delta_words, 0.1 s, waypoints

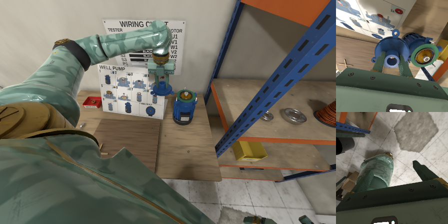R 350 605 -85, 1 100 -1, 73 -1 -68, 110. L -28 341 461, 0 100 -1, 100 0 -7, 36. Base. Head 36 50. Camera 593, 0 77 64, 100 0 0

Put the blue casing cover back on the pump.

R right 0 tipaway 0 L right 44 up 7 near 4 tipaway 0 close 36 B500500500 E502500
